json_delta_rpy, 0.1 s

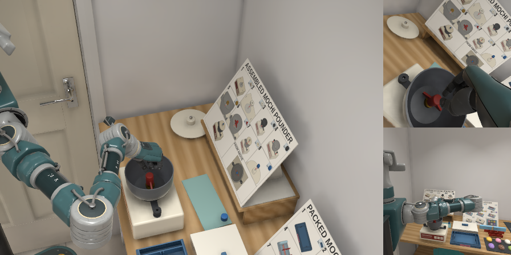R 418 -236 210, -1 -1 -100, 100 -7 -1, 0, tips 15 38 124, 16 56 125, 6 43 75, -10 40 66, -21 39 60. Base. Camera -43 -1171 1449, 39 58 -71, 85 -53 3

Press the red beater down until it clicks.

{"arm": {"position": {"x": 0.3, "y": -0.6, "z": -8.4}, "grip": 0.01}}
